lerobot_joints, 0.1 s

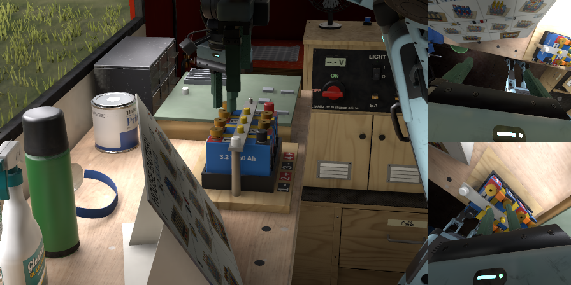R joints 131 4 -105 87 113 -78 21, 446 47 186, 0 1 -100, 83 -55 0, 28. L joints 4 126 36 111 -51 92 -142, 375 339 345, 0 0 -100, 0 -100 0, 110. Torso joints 467. Base. Camera 228 1389 669, 16 -91 -39, -99 -17 -2
{"right_j1.pos": 130.7, "right_j2.pos": 3.8, "right_j3.pos": -105.4, "right_j4.pos": 86.8, "right_j5.pos": 113.3, "right_j6.pos": -77.9, "right_j7.pos": 21.3, "right_grip.pos": 25, "left_j1.pos": 3.6, "left_j2.pos": 126.5, "left_j3.pos": 36.3, "left_j4.pos": 110.8, "left_j5.pos": -51.1, "left_j6.pos": 91.8, "left_j7.pos": -142.1, "left_grip.pos": 100, "t1.pos": 467.1, "forward.pos": 0.0, "left.pos": 0.0, "turn_left.pos": 0.0}

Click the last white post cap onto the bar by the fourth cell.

{"right_j1.pos": 130.5, "right_j2.pos": 12.7, "right_j3.pos": -107.8, "right_j4.pos": 90.5, "right_j5.pos": 111.4, "right_j6.pos": -77.5, "right_j7.pos": 20.0, "right_grip.pos": 25, "left_j1.pos": 3.7, "left_j2.pos": 126.5, "left_j3.pos": 36.3, "left_j4.pos": 110.8, "left_j5.pos": -51.1, "left_j6.pos": 91.9, "left_j7.pos": -142.0, "left_grip.pos": 100, "t1.pos": 466.9, "forward.pos": 0.0, "left.pos": 0.0, "turn_left.pos": 0.0}
